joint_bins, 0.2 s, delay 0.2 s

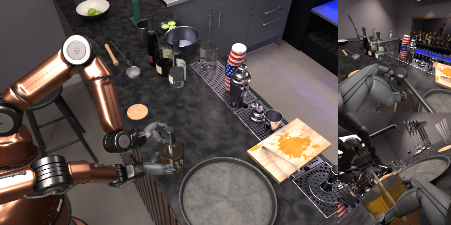R joints -37 104 3 62 7 -59 63, 512 348 74, 32 94 -13, 95 -32 1, 81, tips 14 -10 103, 18 95 101, 3 95 103, -11 93 100. L joints 35 47 32 120 52 -83 26, 515 353 184, 75 20 -63, 27 -96 3, 33, tips 13 -17 104, 21 -62 105, 6 -62 105, -9 -36 47. Torso joints 355. Camera 761 -270 1055, -24 63 -74, 95 30 -5

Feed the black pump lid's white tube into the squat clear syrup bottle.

128 128 128 128 128 128 128 244 127 128 128 128 128 128 128 128 128 128 128 128 142 119 127 136 99 153 123 56 129 128 127 128 128 128 128 128 128 128 128 128 128
